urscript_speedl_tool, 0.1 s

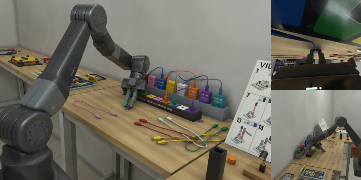R -15 369 973, -22 71 -67, 95 0 -32, 15. Base. Camera 385, 1 29 96, 100 -4 0

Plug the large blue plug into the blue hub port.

speedl(in_tool([-0.027, -0.006, -0.031, 0.00, 0.00, 0.00]), a=5)
rq_move(237)
set_base([0.000, 0.000, 0.00])
